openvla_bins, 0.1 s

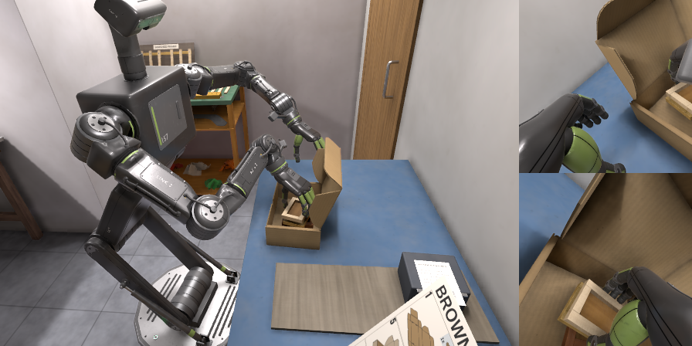R 122 108 1003, 4 89 46, 90 17 -41, 62, tips 14 6 124, 21 83 125, 4 83 125, -12 83 121, -27 81 109. L 176 -46 1132, 8 95 31, -85 -10 52, 70, tips 15 -4 124, 21 -89 126, 4 -89 125, -12 -90 122, -27 -90 109. Base. Camera 694, -6 -84 -54

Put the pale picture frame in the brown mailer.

128 130 130 128 128 128 126 128 128 128 128 128 128 128 128 128 128 128 128 128 128 128 128 128 128 128 128 128 186 128 128 128 128 128 128 128 128 128 128 128 128 128 128 128 128 128 128
